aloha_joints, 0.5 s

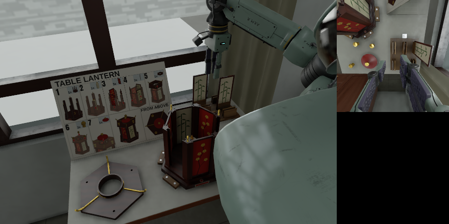R joints 55 112 -73 82 -69 109 -57, 740 -90 248, -1 1 -100, 100 1 -1, 31. Torso joints 604. Base. Camera 62 263 653, 76 -19 -62, -28 -96 -4
[0.959, 1.952, -1.271, 1.429, -1.203, 1.901, -0.993, 0.26, 0.604, 0.000, 0.000, 0.000]

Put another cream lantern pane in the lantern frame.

[0.922, 1.890, -1.370, 1.176, -1.343, 1.869, -1.264, 0.29, 0.604, 0.000, 0.000, 0.000]
